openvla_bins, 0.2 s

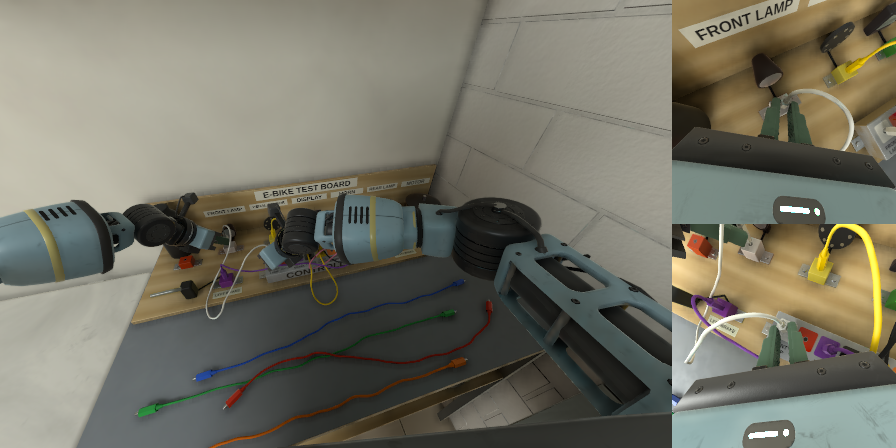R -164 89 595, -48 36 80, 62 -50 60, 12. L -331 48 657, 26 22 94, 92 26 -31, 12. Base. Head -4 40. Camera 523, 0 -77 -64

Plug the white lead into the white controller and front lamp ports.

128 132 131 128 128 128 1 128 132 131 128 128 128 1 128 128 128 128 128
